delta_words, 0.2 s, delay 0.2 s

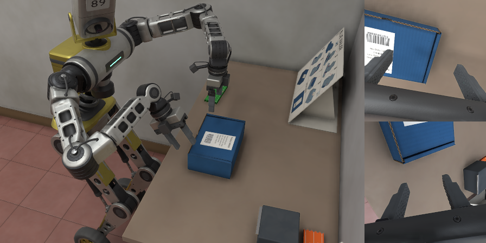R 2 834 925, 53 83 -18, 79 -56 -25, 56. L 118 816 1142, 0 100 -1, 32 1 95, 104. Base. Camera 985, 0 63 78, 100 1 0

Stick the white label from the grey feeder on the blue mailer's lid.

R left 10 up 19 near 56 tipaway 4 tipleft 12 open 54 L right 19 up 12 away 59 tipaway 0 open 6 B500500500
